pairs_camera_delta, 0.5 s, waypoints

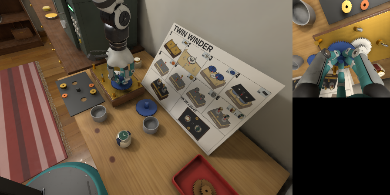R -105 -80 622, -6 65 76, 61 -58 54, 20, tips 0 -17 148, 17 -5 147, 11 15 148, -10 14 148, -17 -5 148. Camera 505, 5 -65 -76

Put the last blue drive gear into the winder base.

position x=+0 y=+0 z=+0 grip=+17 thumb thumb_x=+0 thumb_y=-8 thumb_z=-1 index index_x=+7 index_y=-2 index_z=+0 middle middle_x=+4 middle_y=+6 middle_z=-1 ring ring_x=-5 ring_y=+6 ring_z=-1 little little_x=-8 little_y=-3 little_z=-1
